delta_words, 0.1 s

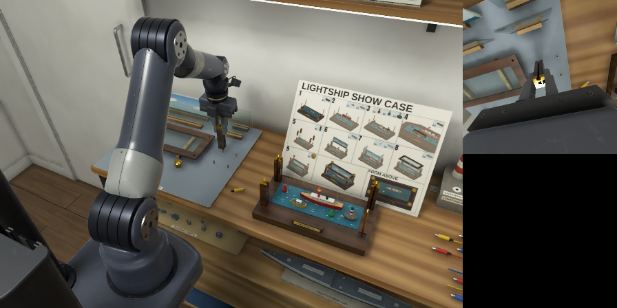R -84 768 1006, 0 100 0, 89 0 -46, 20. Base. Camera 877, -4 66 75, 100 6 0

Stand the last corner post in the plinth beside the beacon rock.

R up 27 close 20 B500500500
